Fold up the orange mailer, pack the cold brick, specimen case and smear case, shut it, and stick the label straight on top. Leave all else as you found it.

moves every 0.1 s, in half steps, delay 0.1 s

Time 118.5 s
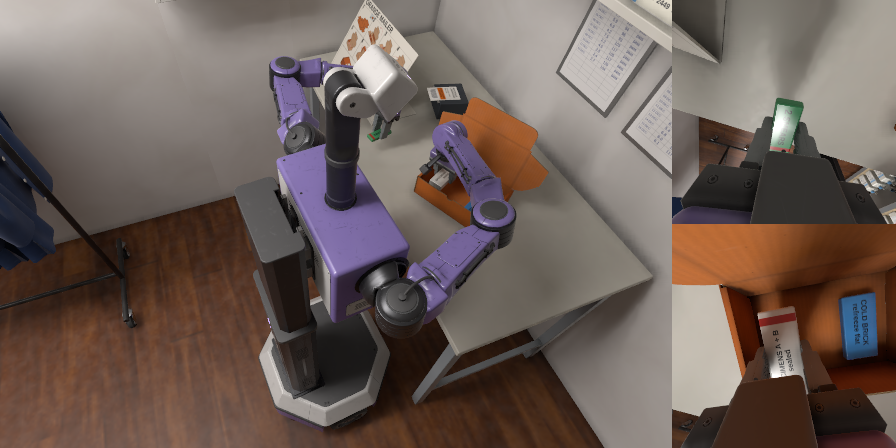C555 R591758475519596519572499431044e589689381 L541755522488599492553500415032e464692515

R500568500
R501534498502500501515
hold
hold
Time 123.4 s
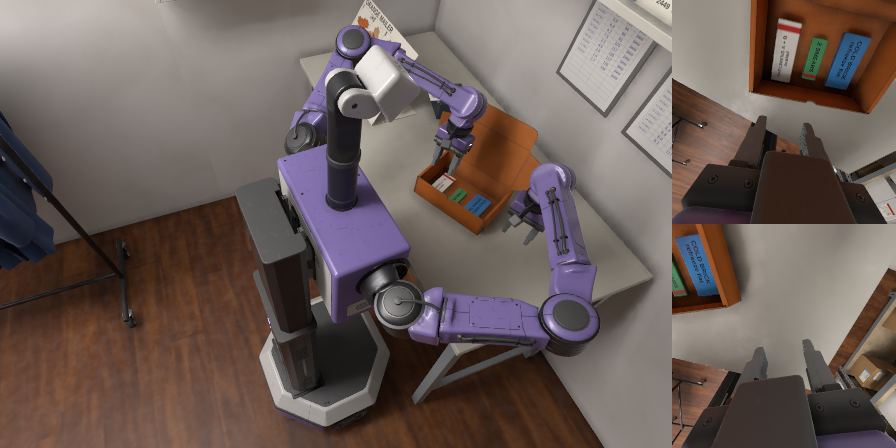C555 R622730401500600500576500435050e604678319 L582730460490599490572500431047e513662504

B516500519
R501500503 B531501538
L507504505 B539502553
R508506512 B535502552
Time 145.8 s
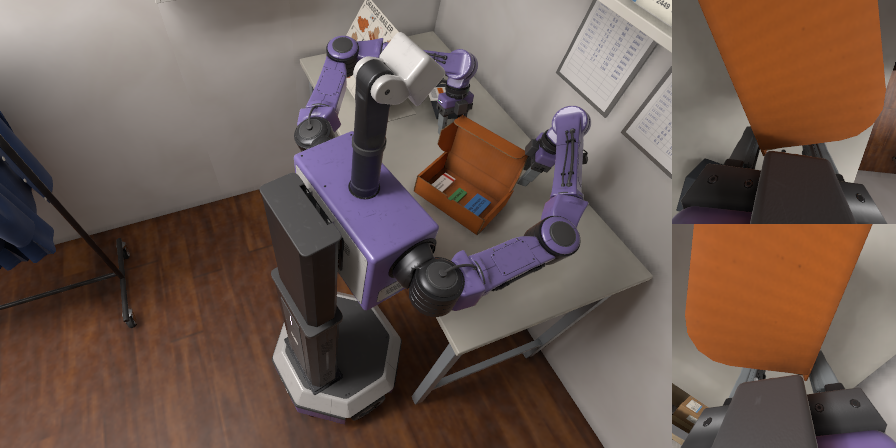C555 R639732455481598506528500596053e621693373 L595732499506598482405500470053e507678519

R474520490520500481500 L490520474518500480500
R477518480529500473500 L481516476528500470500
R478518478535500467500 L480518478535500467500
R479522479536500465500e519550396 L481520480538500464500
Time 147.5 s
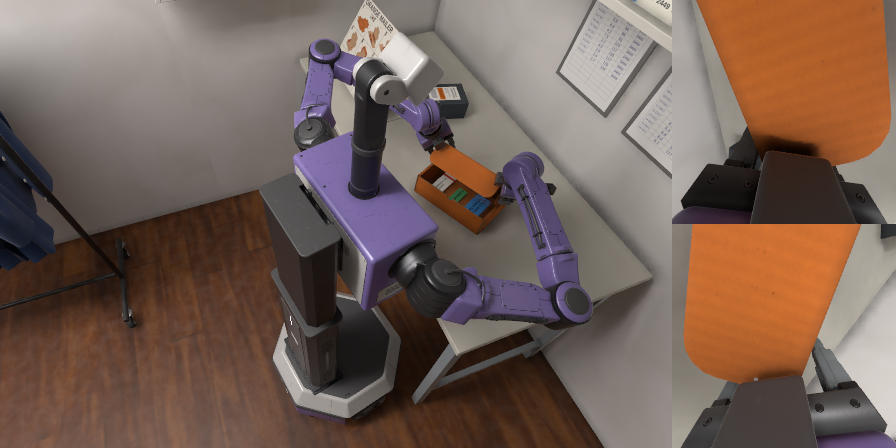C555 R629739447519589542522455586083e625708343 L589741489547585523416552481053e494682522

R489456462454550534500
R493460468452556533506
R485462478453556531500
R473464494453552531500
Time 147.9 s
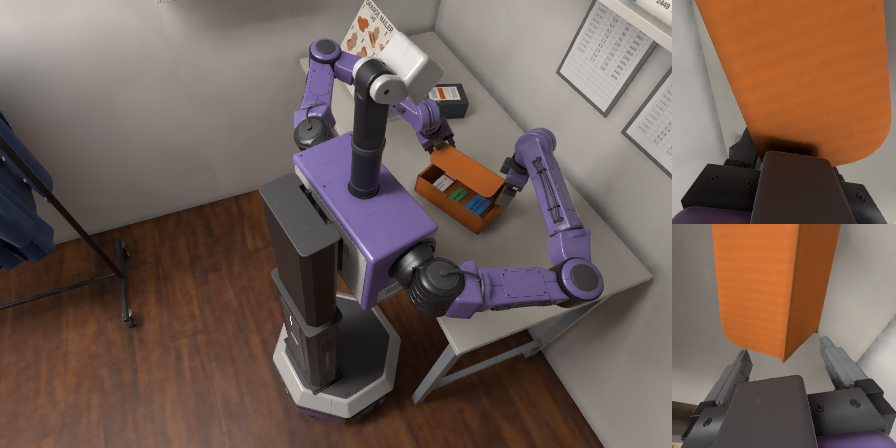C555 R626731441507599515550483585094e626694350 L589741489547585523416552481053e494682522

R452472524460536526500e476436592
R434484552470520520500e469458600
R422510566482508515500e470490594
R421532563491502509500e474506579
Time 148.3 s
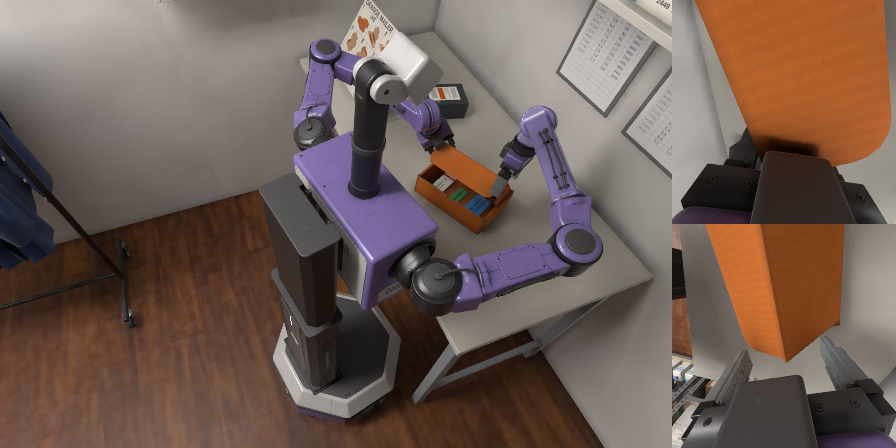C555 R620726442492599492569511572094e623683364 L589741489547585524416551481053e494682522

R442540543500500500500e487522543
R468534524509500491492e501524507
R491526511522500480500
R503524506532500472481
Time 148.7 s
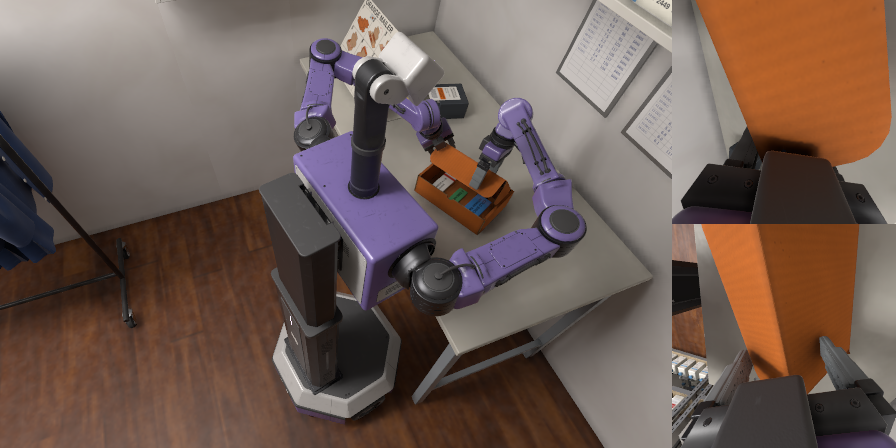C555 R610731451491599489569514571094e620684373 L589741489547585524416551481053e494682522

R506526506538500464500
R507528504540500461470e521534443 L497498501496498503518
R499536497542500457500e518540444 L481480496487492511500
R490544490541498459492e517546441 L463460496476484523500
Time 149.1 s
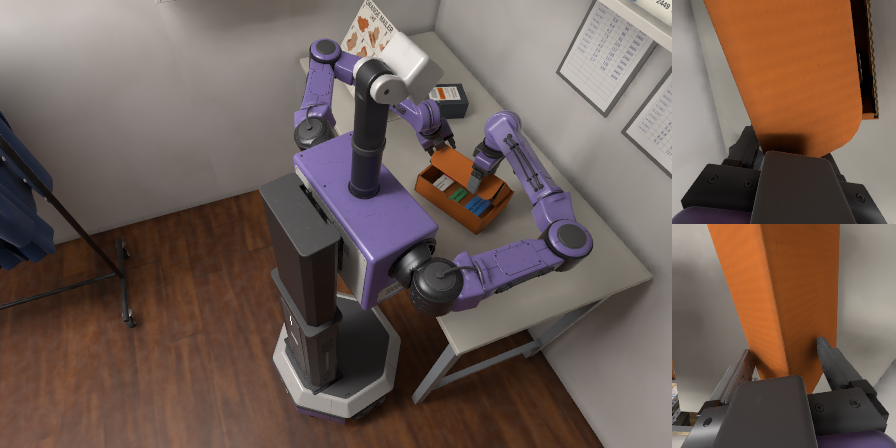C555 R610735452508599508570489571071e623688366 L589741489547585523416551481070e494682522

R487552486540498461500e511548447 L453450501471470527500
R485552485534498468500e508550454 L452456512473458528493
R487544486517498486500e502534476 L454466520476450526500
R487534486494500506500e500516496 L454472529479446525496
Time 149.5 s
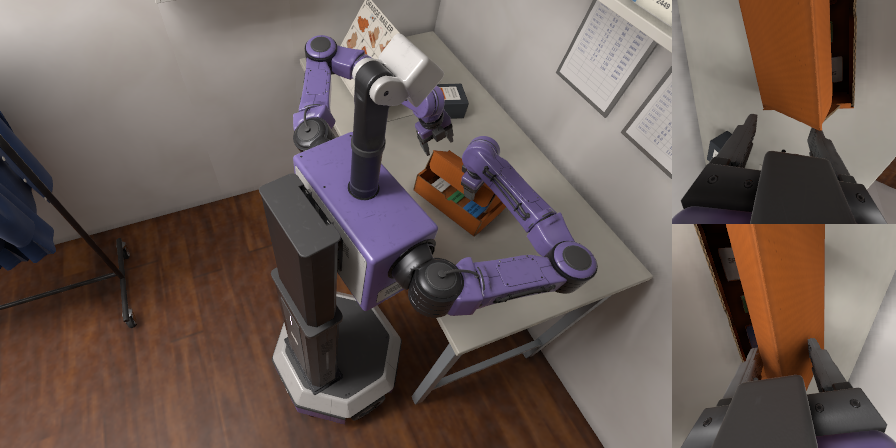C555 R608742450530591530563458565064e625696357 L583735489534593516415537464064e491679521

R487528486476500523500 L445474536478446527500
R487526486464500532504 L434474541476450530500
R489522487458500538500 L418474544474462534500
R491520491457500540500 L410476541472478533500e444514501
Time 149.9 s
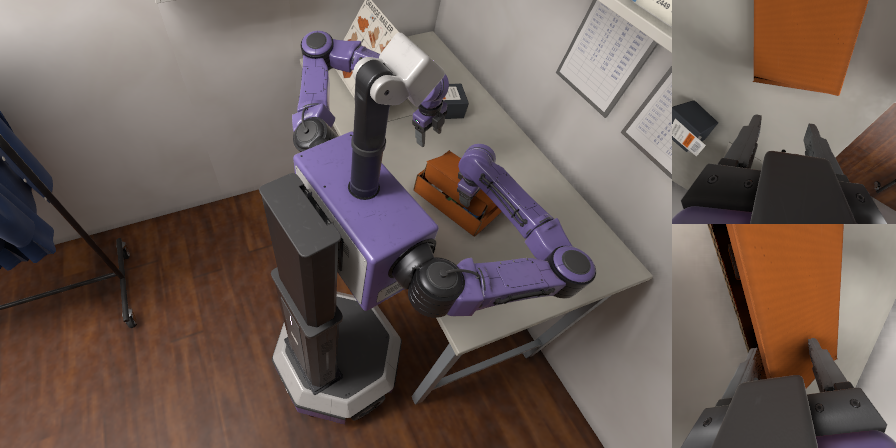C555 R606747448521595522567469568069e625696358 L573730495513599511427517434060e487675520

R495520493457500540500e489498549 L430484532477490524500
R496520495462500536500
R497520496473500528500 L484496507
R499520497483500518500
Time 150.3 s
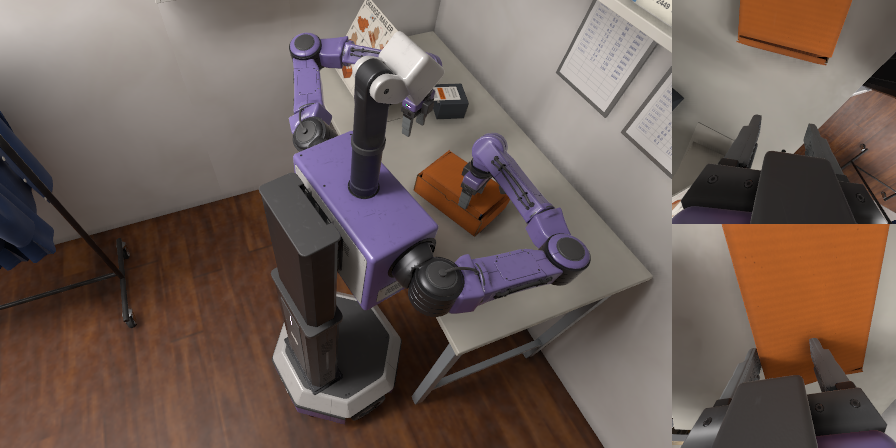C555 R605749447503600503570496571068e624696364 L563727500502600500430501428060e481677521

R501516498
R501506498
R501478498500500500500
R505450496502500497500
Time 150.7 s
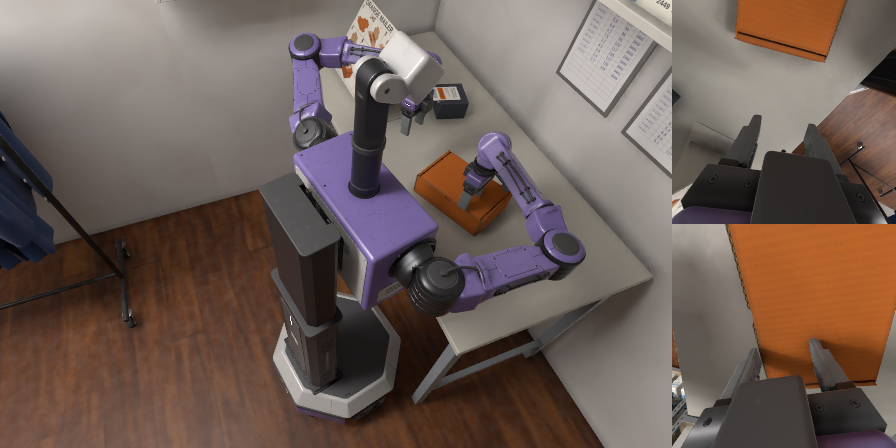C555 R605752447495600496570506572068e623697367 L562727500500600499430500428060e481677520

R518422485506500494500e507454476
R534412468507500492500e510456457
R552418449506500494500e513464436
R564432435505500496500e513470424
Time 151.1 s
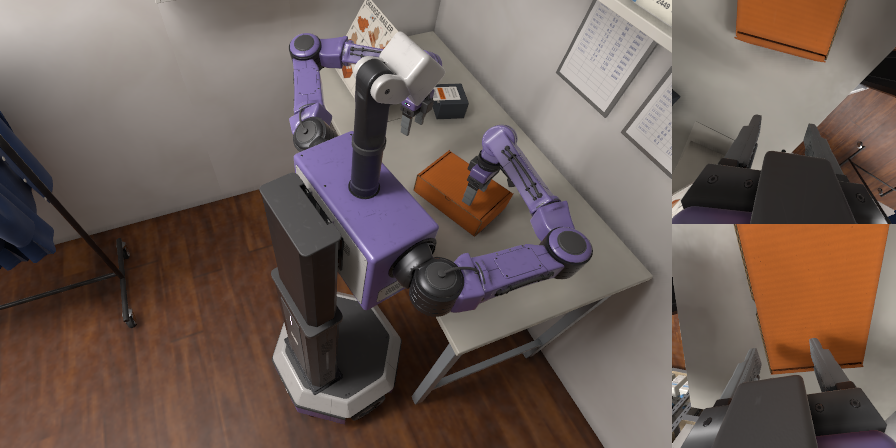C555 R607742445498600498570503572068e624691363 L562727500500600499430500428060e481678520

R576452426e511482415
R577468424e508494420
R557482443
R532492467
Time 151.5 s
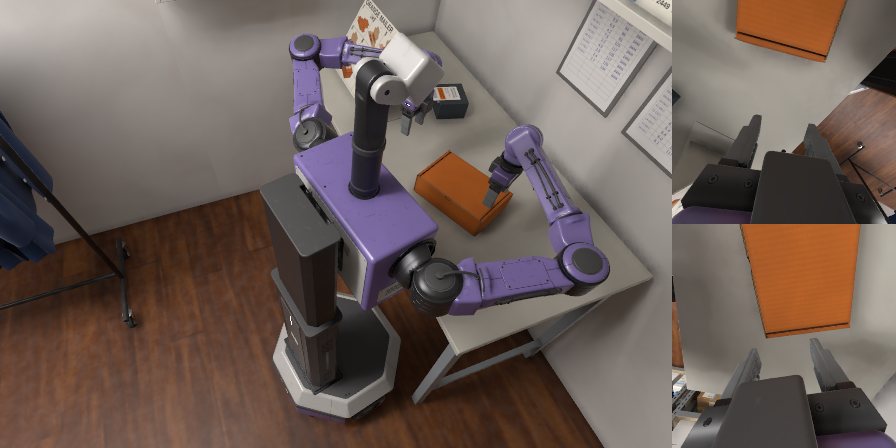C555 R618733434500600500570500572068e626687351 L562727500500600499430500428060e481678520

hold
hold
hold
hold
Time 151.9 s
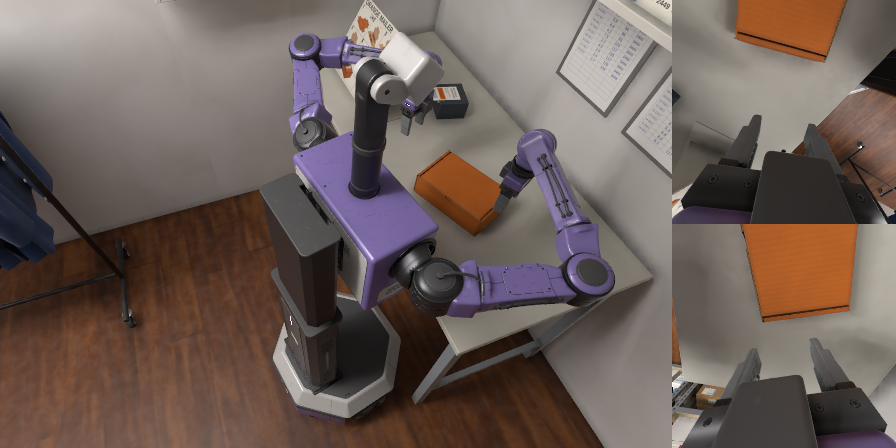C555 R622732430500600500570500572068e626688347 L562727500500600499430500428060e481678520

hold
hold
B501500506
R500500500 B502500517
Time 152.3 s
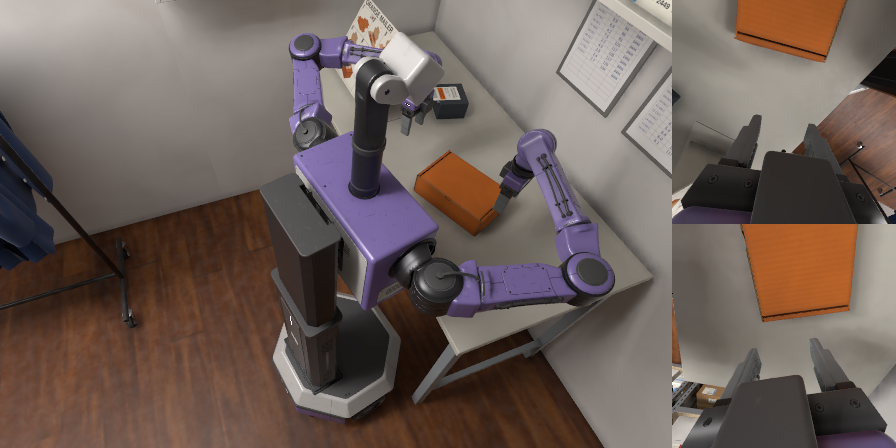C555 R622732430500600500570500572068e626688347 L562727500500600500430500428060e481678520

B504500531
L498502503 B506500543
R498500503 B508500554
B509500563
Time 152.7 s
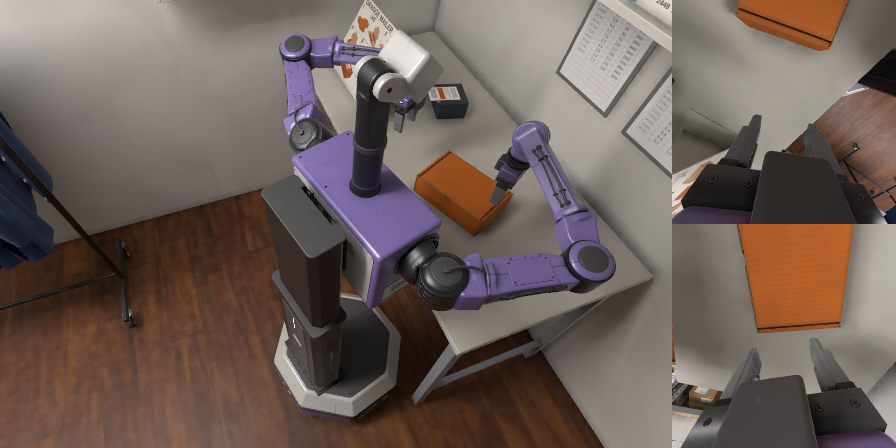C555 R620732439500600500564500577068e630688357 L555727504500600500436500423060e472678519

R498500503 L497500500 B510501571
B511501577
B512501581
R499500501 B511501582
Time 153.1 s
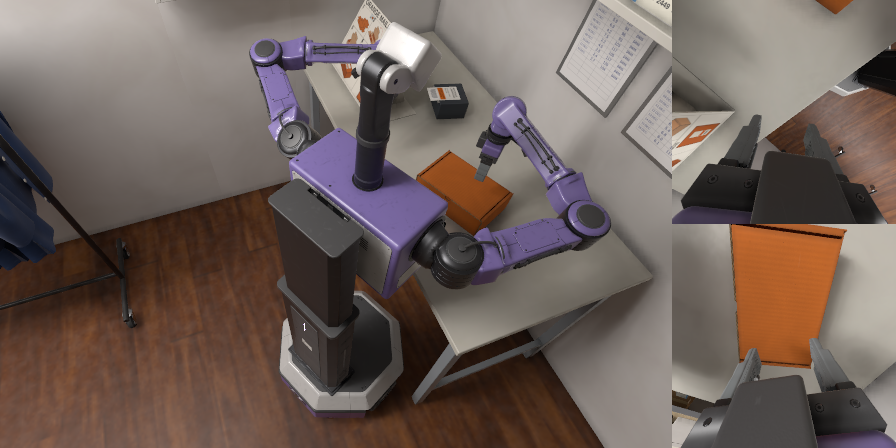C555 R611732463500600500548500588068e637687384 L535727514500600500452500412060e450678512

B511501583
B511501582
B510501578
B509501570
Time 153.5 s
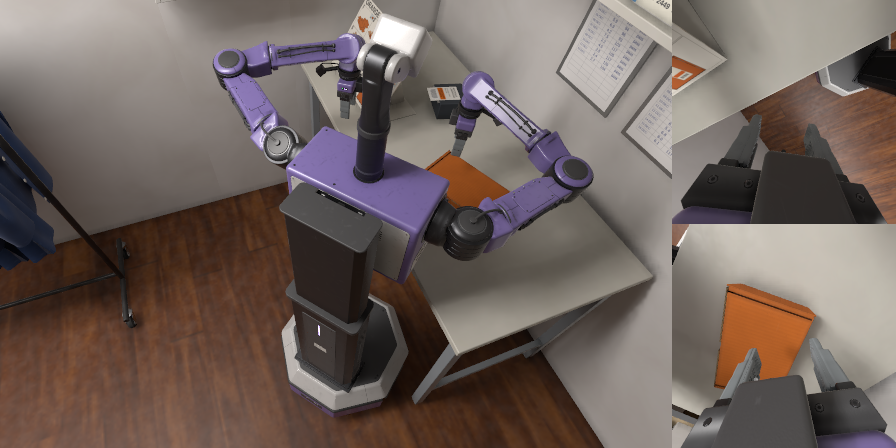C555 R595732488500600500527500596068e638687417 L509727520501600500473500404060e428678499

B508501562
B507501552
L502500499 B505501541
R504500499 B503501528
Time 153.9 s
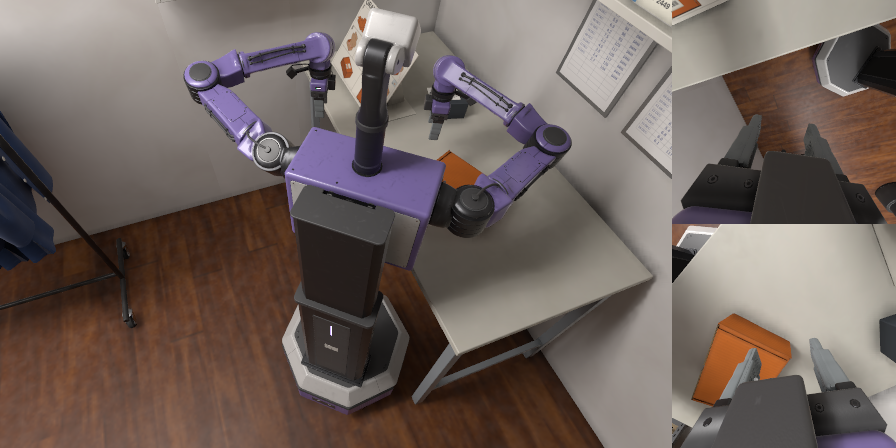C555 R577732505500600500508500600068e633687445 L487727521501600500492500400060e410678483

B501501516
R505500496 L504498499
hold
hold
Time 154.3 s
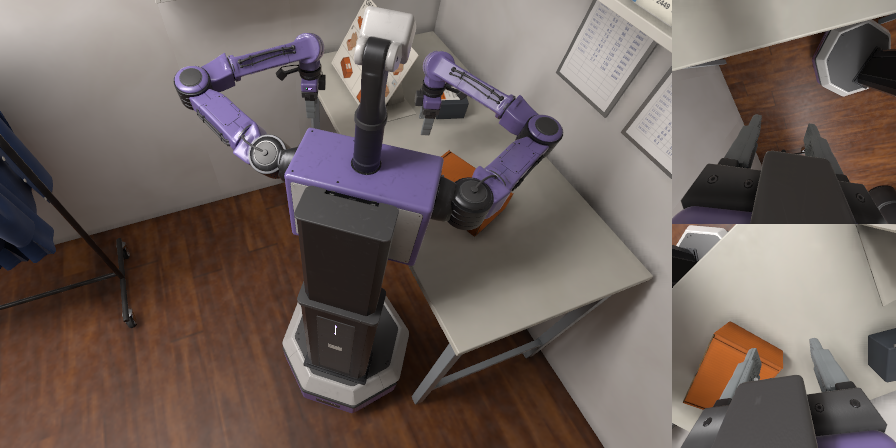C555 R574732508500600500505500600068e633687448 L483727520501600500495500400060e408678481

hold
hold
R503506528519514500496 B500500500
R509512558538528500492
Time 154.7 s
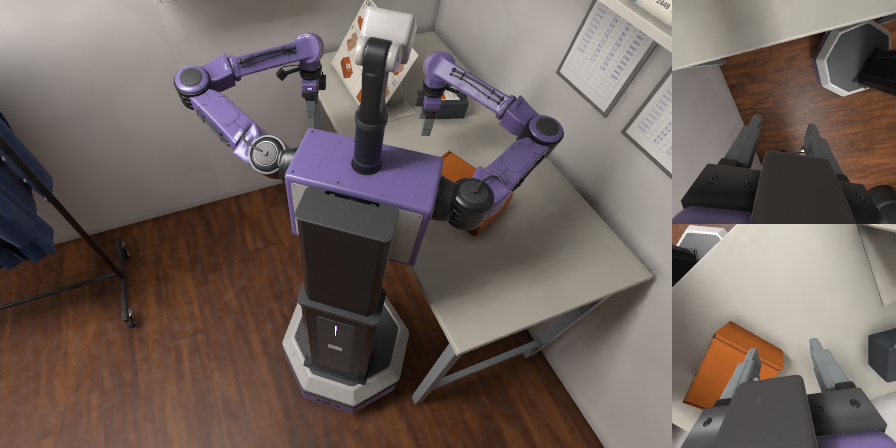C555 R574732507500600500504500600068e633688448 L483727520501600500496500400060e408678481

R514516584555540500500e513536489
R515516592561544500496
R515516594564544501500
R515514594564546501496
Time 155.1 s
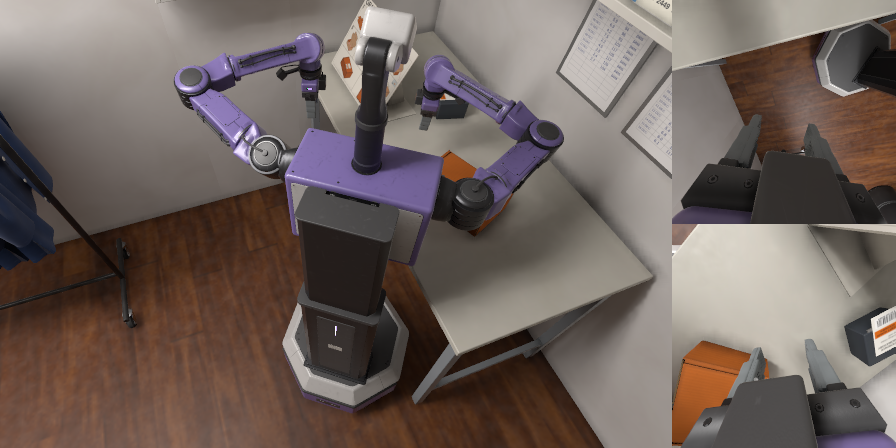C555 R576734518502597523522477595056e634691447 L483727520501600500496500400060e408677481

R517514593564544501500e498534501
R519510591564546501496e492538507
R519510591564544501500
R518508589564546501496
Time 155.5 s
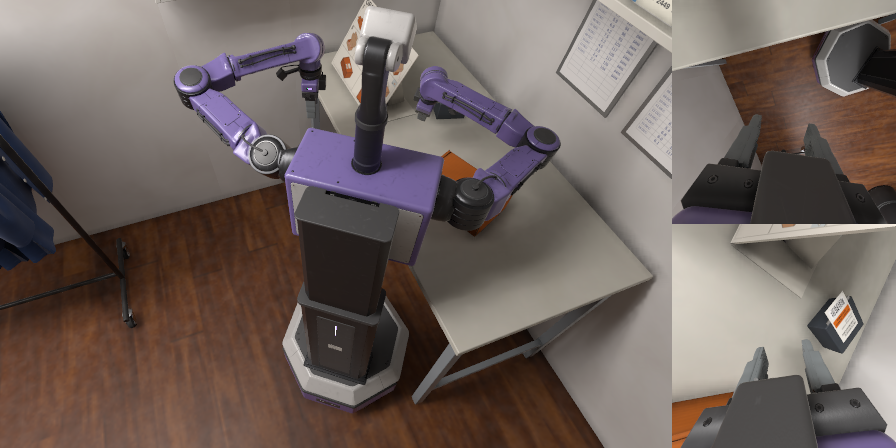C555 R579737535513582555546445570048e633698448 L483727520501600500496500400060e408677481

R520508588566544501500
R519510586566544501496e462544530
R520508584565544499500
R519508578561542500500
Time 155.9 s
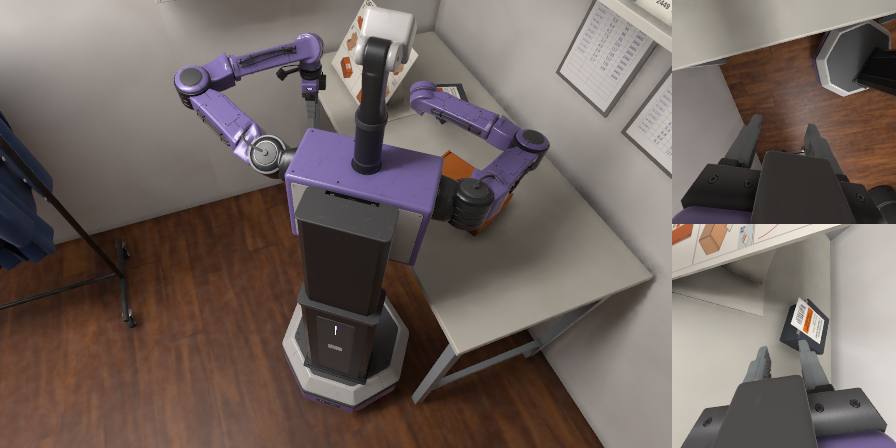C555 R582738547527563573558429539040e630702451 L483727520501600500496500400060e408677481

R513504555544532500500
hold
hold
R501498502
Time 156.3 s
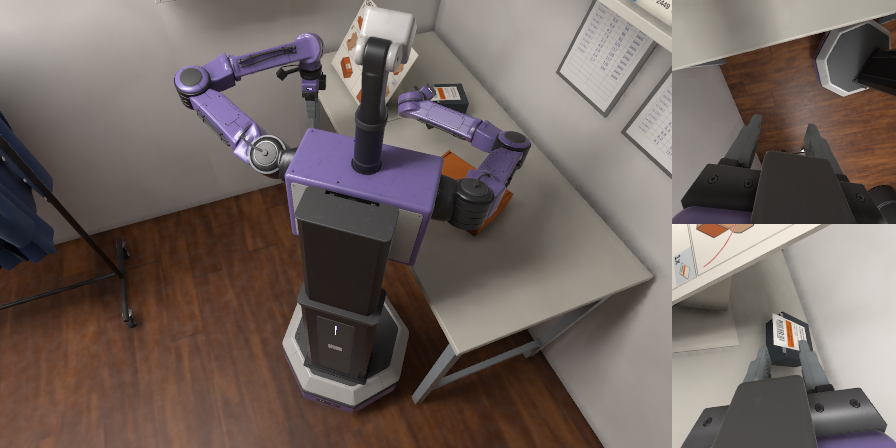C555 R584739558543541580563422507040e622708456 L483727520501600500496500400060e408678481

R502500499502500499500
hold
hold
hold
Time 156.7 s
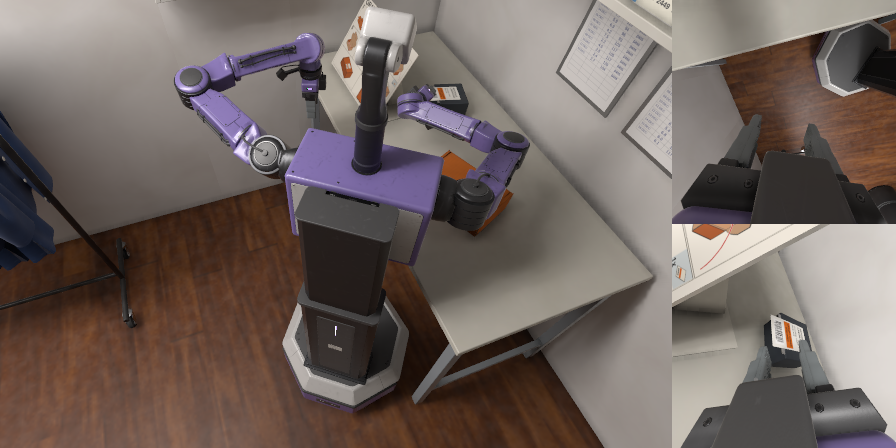C555 R584739557543541581562422506040e622708456 L483727520501600500496500400060e408678481

R508514516501502497500
R516530533501502496500
R523544547501502491500
R526548550501502491500
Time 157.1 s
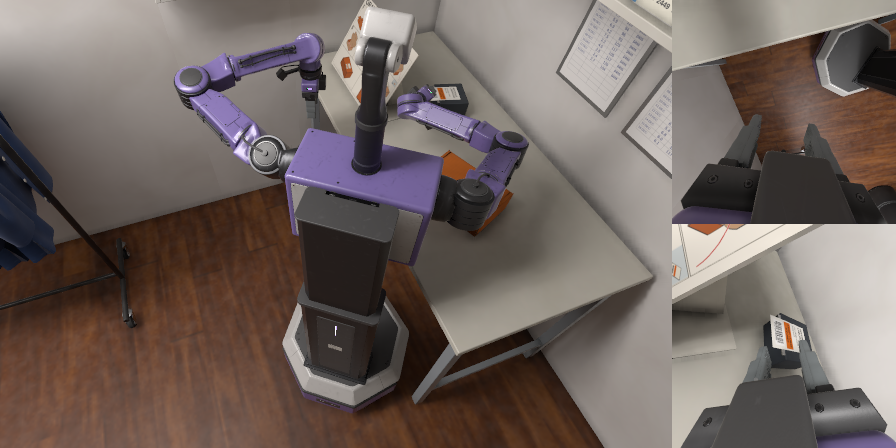C555 R585741559544540581562421505040e621708457 L483727520501600500496500400060e408678481

R526544552501502491500e466514518
R528540552e467514516
R527532548501500496500
R524524540
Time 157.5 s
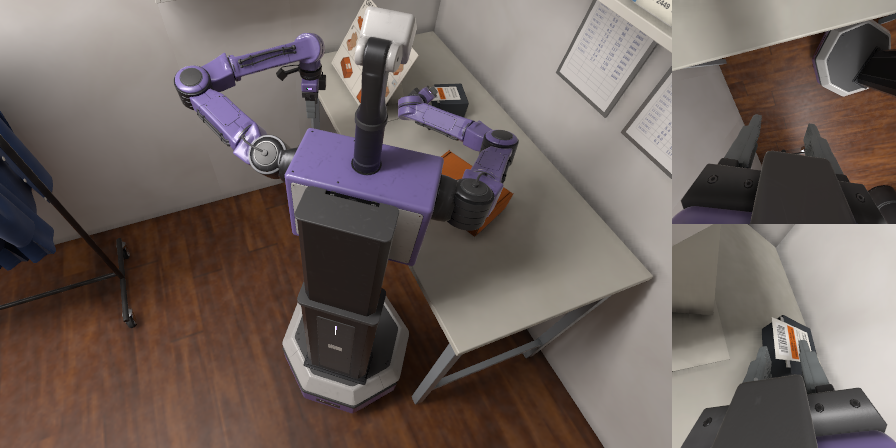C555 R589748568547537580558419504040e615710460 L483727520501600500496500400060e408678481

R515514526
hold
hold
hold
